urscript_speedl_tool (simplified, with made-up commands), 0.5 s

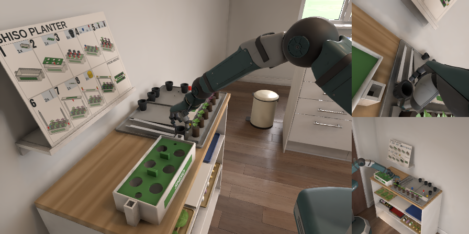R -1 517 797, 5 100 5, -70 0 72, 36, tips 15 11 124, 15 82 125, 6 43 74. Base. Camera 1438, -2 51 86, 100 4 0

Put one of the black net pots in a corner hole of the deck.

speedl(in_tool([0.001, 0.001, 0.007, 0.00, 0.00, 0.00]), a=5)
rq_move(185)
set_thumb([0.000, 0.005, 0.000])
set_index([0.000, -0.012, 0.000])
set_middle([0.000, -0.001, 0.000])
set_base([0.000, 0.000, 0.000])
